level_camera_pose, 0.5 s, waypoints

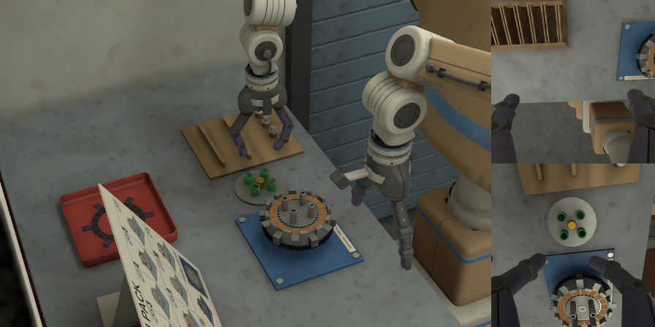R 7 997 1244, 1 100 -1, 97 -1 25, 51, tips 0 -41 147, 0 27 147. L 181 879 891, 0 100 0, -39 0 92, 126, tips 0 75 146, 0 -74 147. Base. Camera 1128, -2 64 77, 100 3 0
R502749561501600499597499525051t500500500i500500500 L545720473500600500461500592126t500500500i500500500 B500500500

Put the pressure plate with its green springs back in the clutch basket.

R499762567501600500592499539027t500514499i500490499
